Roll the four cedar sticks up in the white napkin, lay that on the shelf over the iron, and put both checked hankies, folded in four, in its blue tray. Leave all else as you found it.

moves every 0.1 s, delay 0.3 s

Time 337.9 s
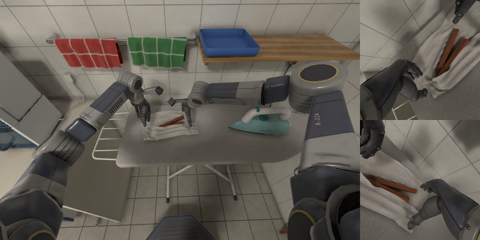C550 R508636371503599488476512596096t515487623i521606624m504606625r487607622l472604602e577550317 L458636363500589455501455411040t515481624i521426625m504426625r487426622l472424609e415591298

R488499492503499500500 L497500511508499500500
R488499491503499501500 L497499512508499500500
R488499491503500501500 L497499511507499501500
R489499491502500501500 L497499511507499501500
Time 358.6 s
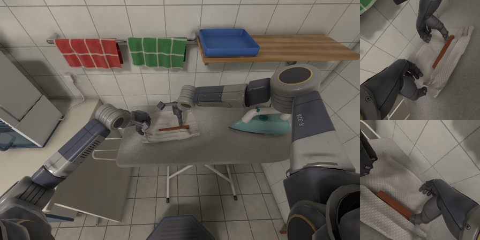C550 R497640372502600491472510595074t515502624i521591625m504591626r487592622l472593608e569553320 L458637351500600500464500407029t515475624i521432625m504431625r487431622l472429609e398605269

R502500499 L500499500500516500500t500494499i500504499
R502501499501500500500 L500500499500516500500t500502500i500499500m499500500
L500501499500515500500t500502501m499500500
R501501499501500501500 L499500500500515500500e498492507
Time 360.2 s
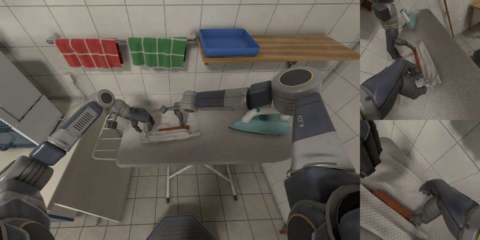C550 R498642372501600496472504596074t515502624i521591625m504591626r487592622l472593608e570554319 L457639352500600500402500478025t515473625i521434625m504433625r487432622l472430609e397595280

R501503499 L500506498
R500503499 L500507499
R500503499 L500508499
R501503499 L500509499
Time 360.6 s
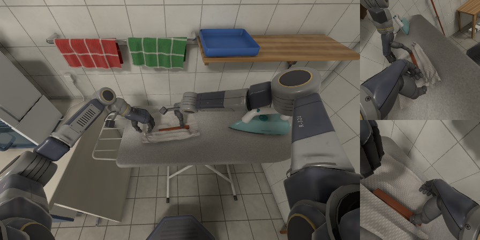C550 R499643372501600496472504596074t515502624i521591625m504591626r487592622l472593608e570555319 L457641353500600500401500489025t515473625i521434625m504433625r487432622l472430609e399594283

R501503499 L501510499
R501503499 L501509499
L501505499
hold
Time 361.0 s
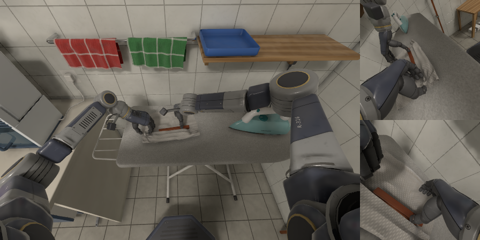C550 R499645372501600496472504596074t515502624i521591625m504591626r487592622l472593608e570556319 L456645353500600500401500488025t515473625i521434625m504433625r487432622l472430609e400596282

Rt500501500 L500500500
hold
L501499499
hold
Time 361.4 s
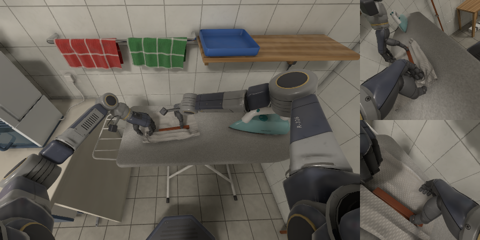C550 R498645373501600496472504596075t515502624i521591625m504591626r487592622l472593608e570556320 L457647353500600500401500488025t515473625i521434625m504433625r487432622l472430609e401597282

Rt500504500i500498500m500498500r500498500l500498501 Lt500497500i500501501m500502500r500503500l500503500
Rt500512500i500489500m500489500r500489500l500490501 Lt500494500i500503501m500505500r500505500l500505500
R500502499501499500500t500513500i500488500m500488500r500488500l500488501 Li500504500r500505500l501505500
Rt500513500i500489500m500488500r500488500l500488500 Lt500495500i500506500m500505500r500505500l501505500
R500501500501499500500t501499500i500488500m500488500r500488500l500488500 Lt500495500i500506500m500505500r500505500l500505500
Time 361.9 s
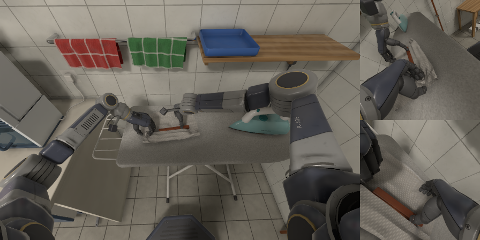C550 R498645373501600496472504596074t515502624i521591625m504591626r487592622l472593608e569556320 L457647353500600500401500488024t515473625i521434625m504433625r487433622l472431609e401597282

R501501500501498500500t501501501i500499500m500500499r500495500l500496500 Lt500495500i500506500m500505500r500505500l500505500
Rt501509499i500499499m500501499 Lt500495500i500507500m500505500r500505500l500505500
R501501500t502524496i500492498m500496498r500497500l500498500 Lt500495500i500506500m500505500r500505500l500505500
R501501500501499500500t502533493i500485497m500491498l500497500 Lt500495500i500507499m500505500r500505500l500505500
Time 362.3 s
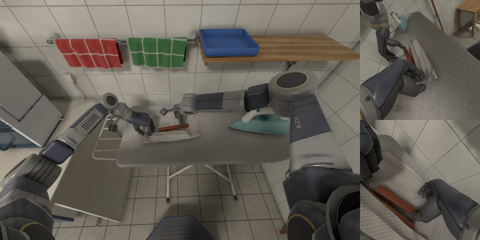C550 R498645373501600496471504595049t514512624i521576626m504575626r487576622l472577609e569556320 L457647353500600500401500488011t515466625i521440626m504440625r487440622l473438609e401597282

R500501500t502526494i500486498m500491499r500496500l500496500 Lt500495500i500507499m500505500r500505500l500505500
R500500500500499500500t501516496i500489498m500492499 Lt500493500i500507499m500505500r500506500l500505500
R500499500500499500500t501507499i499492499m500493500r500492500l500492500 Lm500505500r500506500l500505500
R500499499500499500500t500500501i500496500m500495500r500491500l500492500 Lt500492498i499504499m500502499l500504500
